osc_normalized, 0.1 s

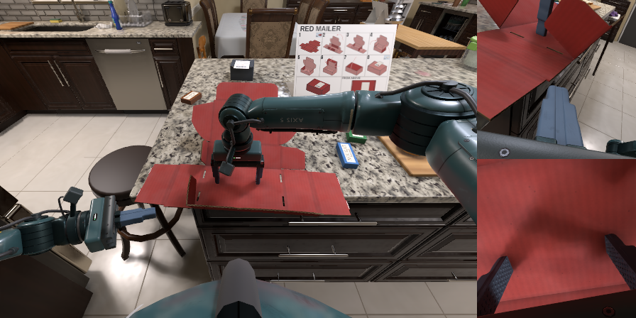R 479 3 930, 5 0 -100, 2 100 0, 100. L 379 213 918, 35 -92 -19, -93 -36 -1, 0. Base. Head 0 43. Camera 110 0 1347, 73 0 -68, 0 -100 0

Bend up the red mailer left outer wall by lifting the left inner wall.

[0.000, 0.000, 0.000, 0.000, 0.000, 0.000, -0.81, 0.033, -0.003, -0.058, -0.031, -0.014, 0.060, 1.00, 0.000, 0.000, 0.000, 0.000, 0.000]
